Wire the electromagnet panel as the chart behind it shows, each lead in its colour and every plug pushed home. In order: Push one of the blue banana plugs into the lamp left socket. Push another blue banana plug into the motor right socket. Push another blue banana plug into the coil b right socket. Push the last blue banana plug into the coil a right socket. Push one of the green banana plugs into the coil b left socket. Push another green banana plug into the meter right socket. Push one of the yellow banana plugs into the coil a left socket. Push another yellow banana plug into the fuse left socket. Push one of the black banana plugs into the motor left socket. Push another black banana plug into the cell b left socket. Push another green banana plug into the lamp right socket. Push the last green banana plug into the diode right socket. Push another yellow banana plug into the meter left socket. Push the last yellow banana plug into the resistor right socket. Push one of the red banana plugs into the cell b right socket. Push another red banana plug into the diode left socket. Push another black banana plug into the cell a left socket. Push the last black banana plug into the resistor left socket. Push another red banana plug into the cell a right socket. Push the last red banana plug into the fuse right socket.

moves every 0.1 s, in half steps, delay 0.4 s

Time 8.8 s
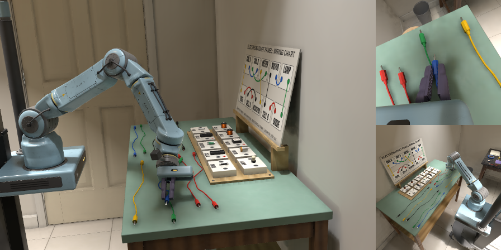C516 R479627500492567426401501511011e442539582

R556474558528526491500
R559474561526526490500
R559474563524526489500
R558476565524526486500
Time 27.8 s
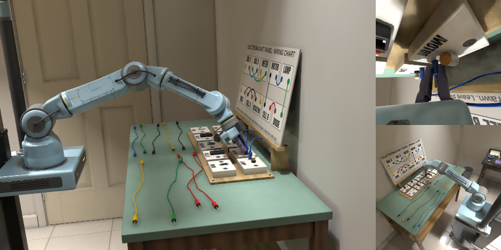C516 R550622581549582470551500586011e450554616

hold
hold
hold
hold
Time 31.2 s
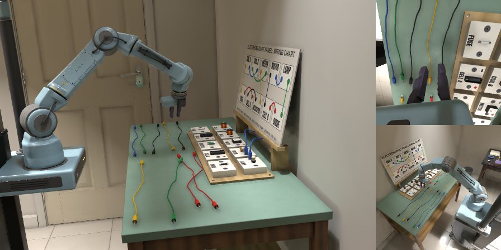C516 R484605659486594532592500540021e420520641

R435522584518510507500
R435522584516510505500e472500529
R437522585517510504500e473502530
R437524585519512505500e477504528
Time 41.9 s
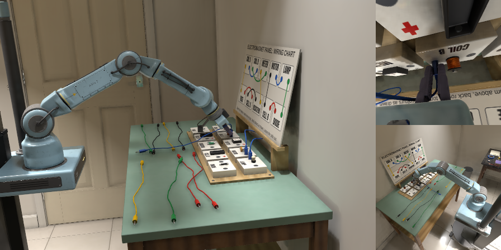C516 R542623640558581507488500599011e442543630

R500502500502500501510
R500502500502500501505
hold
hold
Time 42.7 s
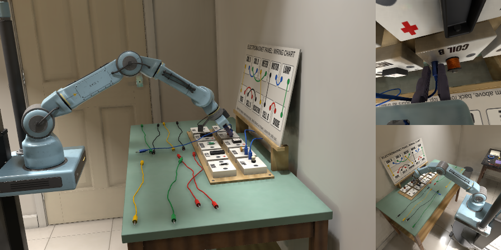C516 R542623640556582507488499599016e442543629

R473460501497500513500
R470462502497500523500
R470460502498500532500e492492509
R467460499497500536505
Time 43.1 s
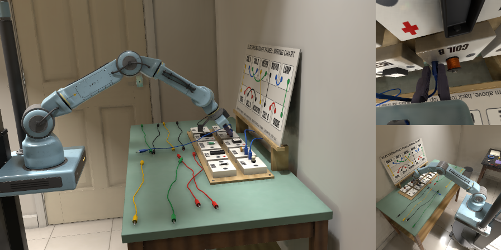C516 R542622640556583507488500599016e441542629

R466464501495498537500
R462466500495498537500
R458472497495498537500
R454476499495498537500
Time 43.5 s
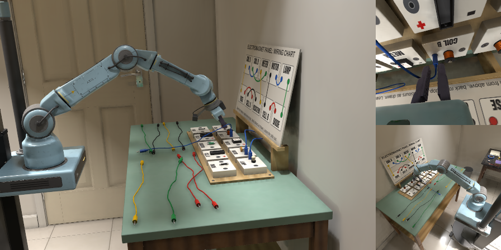C516 R535614640543590505489500599016e438537631

R448482497495498537500
R443486495495498537500
R435494494495498537500
R430500495495498537500
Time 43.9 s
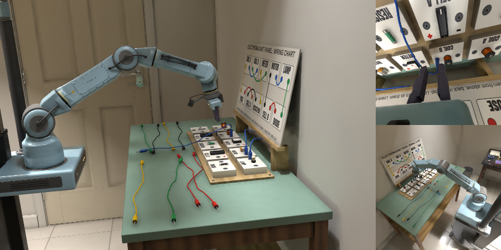C516 R527606640517599502488500599021e439539630

R420506494495496537500
R411512492495496537500
R405518490495498537500
R399524491494498539500
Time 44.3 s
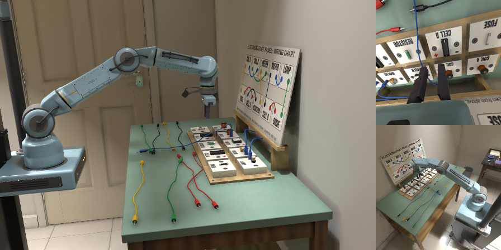C516 R515603639490600499487500599021e440540630

R395530490494498536500
R395534490495498535500
R394534489495498535500e485488516
R396538488495496535500
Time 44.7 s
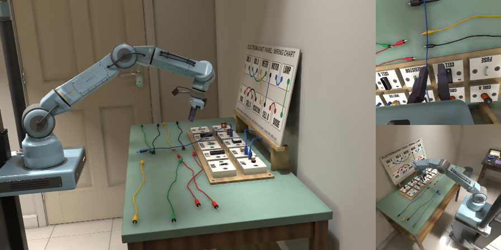C516 R497605637464593495485500599021e437536631

R401540489494496533500
R405542487494498533500
R419540491495498532500
R437538493496498527500
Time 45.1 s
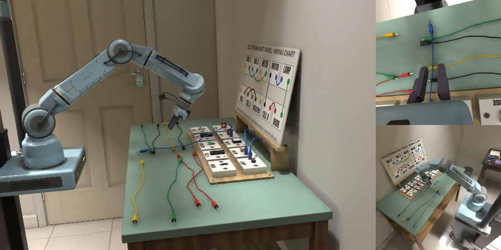C516 R474612635442581491485499599021e433531634

R455534495496498517500
R470528496498500509500
R483520499
R493512499
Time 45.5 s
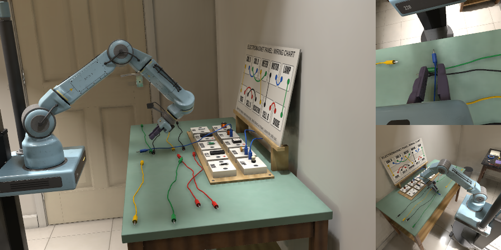C516 R455621632425564487483500599021e433533636

R497506500
hold
R500500500
hold
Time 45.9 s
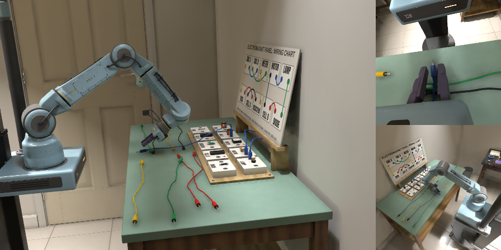C516 R448627632419558486483500599021e435536637

hold
R505506494500502500496
R510512488499504502500
R508516491
R503516497
R498514499
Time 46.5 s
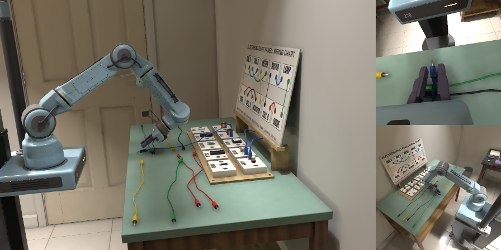C516 R447628632419558486483500599021e435537637

R500514497
R500512497
R501510498
hold
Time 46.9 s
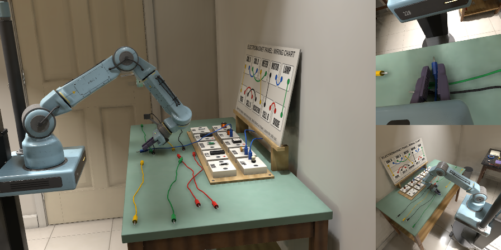C516 R449631630419557487485500599017e437540637

R500502500
R500502500501500498483
hold
hold
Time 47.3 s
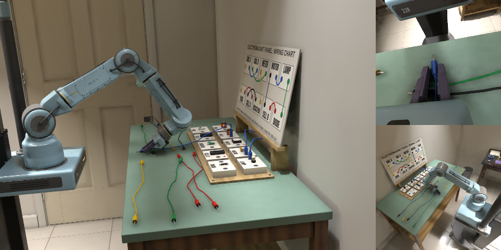C516 R449633629419557487485500599017e438541637

hold
hold
hold
hold
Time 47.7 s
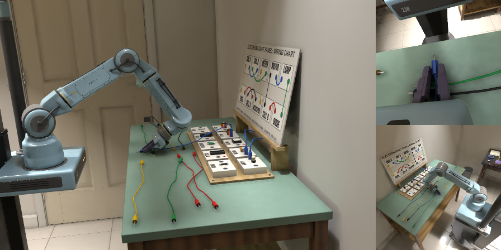C516 R449633629419557487485500599012e438541637

hold
R508492506503500497500
R518480512502500491500
R531474515502500481500
R546472519503502474500e480472509
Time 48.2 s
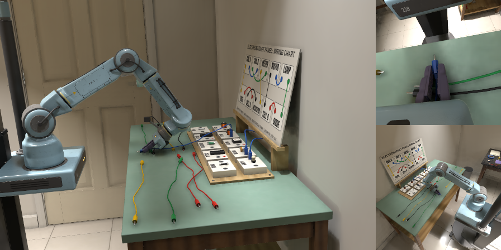C516 R449633629419557487485500599011e438541637

R564472529504502470500
R581470537505502465500
R590470542505500465500
R594472543505502465500
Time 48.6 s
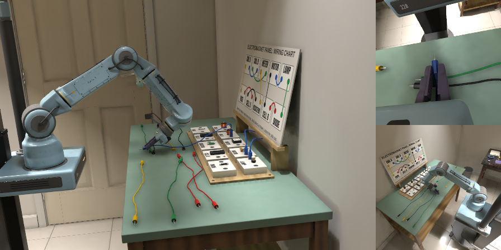C516 R453630631424563488485500599011e436538637

R597476545506502467500
R597476542505502468500
R598478544505502468500
R598480544504502467500
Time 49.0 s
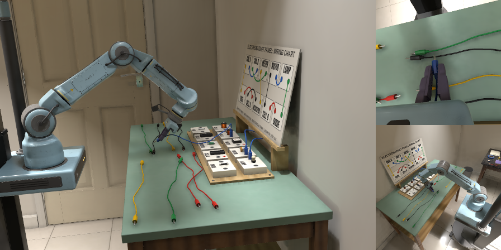C516 R469623639441580491485500599011e433535638

R598484544505502465500
R598484544505502465500
R592486539505502465500
R586488536505502463500
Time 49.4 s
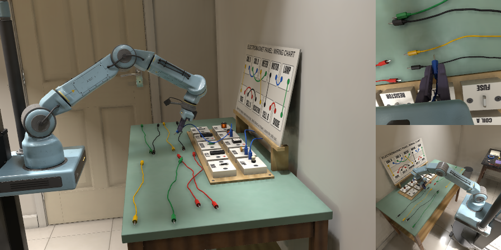C516 R490618649461592495486500599011e435538639

R577492532505502463500
R569496530505502463500
R563500527505502463500
R558500524505502463500
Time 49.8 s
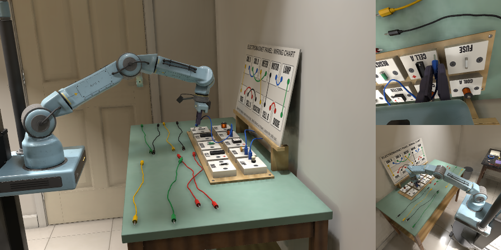C516 R510614658485599498487500599011e440547641

R552504519505502463500
R543508517505502463500
R531508512504500467500
R522508508503500471500
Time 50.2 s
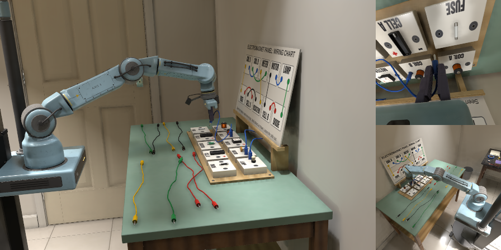C516 R525612665513599501487500599011e441551643

R516514505502502481500
R512518504502502488500e497508513
R510518500
R506512499
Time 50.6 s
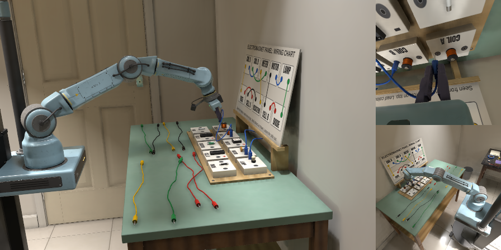C516 R534613669538592505488500599011e438549645

hold
hold
hold
hold
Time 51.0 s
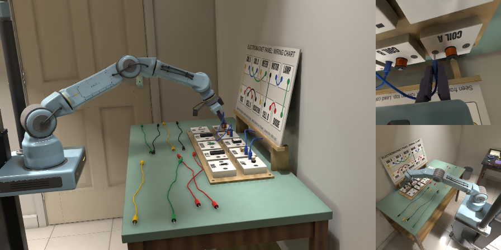C516 R537616670547588506489500599011e437550647

hold
R504502501
R510502503
R512504502
R510506500
R506508499
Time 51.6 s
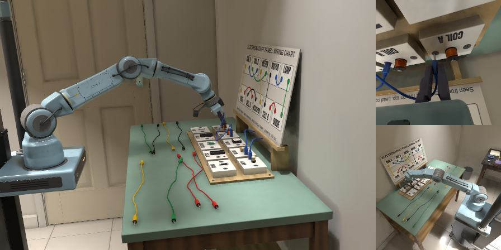C516 R538617670547588506489500599011e438550647

R503508500
R500508500
R500510500
R500514500
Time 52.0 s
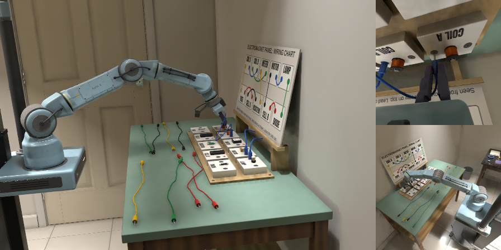C516 R540618670547588506489500599011e439553647

R500518500
hold
hold
R500508500
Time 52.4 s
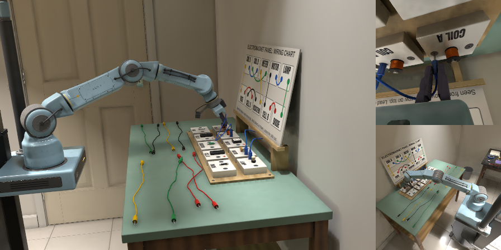C516 R540618670547588506489500599011e440554647

R497498500501500506500
R497496500499500507500
R500494500498500506500
R502500501
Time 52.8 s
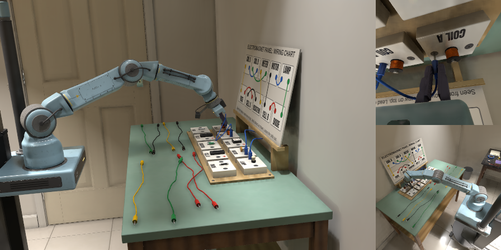C516 R540618670548588506489500599011e439554647

R500506500
R500508500
R499508502
R500510500
